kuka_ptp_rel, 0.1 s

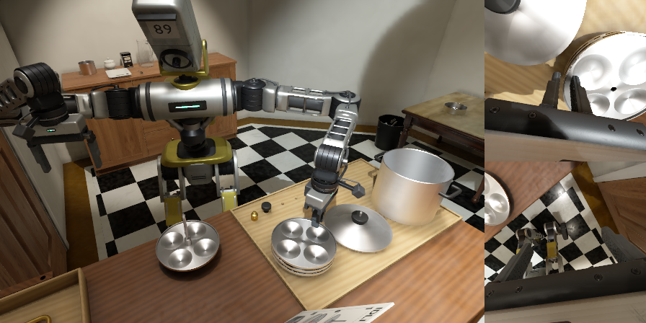R joints 111 67 -79 117 -68 112 -124, 340 -280 258, 0 0 -100, 0 -100 0, 110. L joints 86 68 -90 103 87 -86 80, 426 341 59, 0 0 -100, 70 -72 0, 18. Torso joints 344. Base. Camera 968 60 638, -83 11 -55, 14 99 -2

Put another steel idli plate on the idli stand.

L: GRIP(0.0)
